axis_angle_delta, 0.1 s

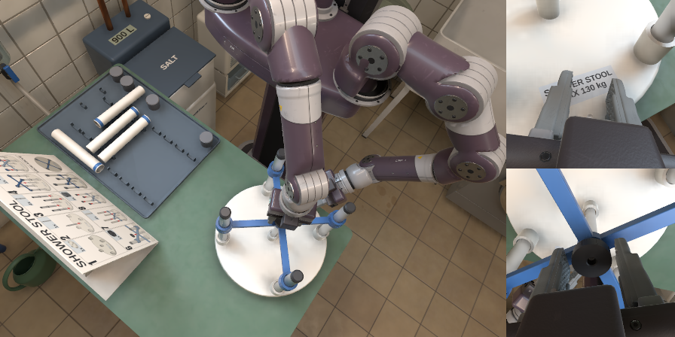R 345 229 201, 0 0 -100, 45 -89 0, 48. L 216 237 46, 71 -47 -53, -55 -83 0, 36. Base. Camera 617 243 968, -39 -18 -90, -60 79 10

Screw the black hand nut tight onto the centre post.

right position: 0.0 0.1 -0.1; rotation: 0.00 0.00 1.00 28.0
left position: 0.0 0.1 -0.4; rotation: 0.40 0.92 -0.02 0.8
base: 0.0 0.0 0.0
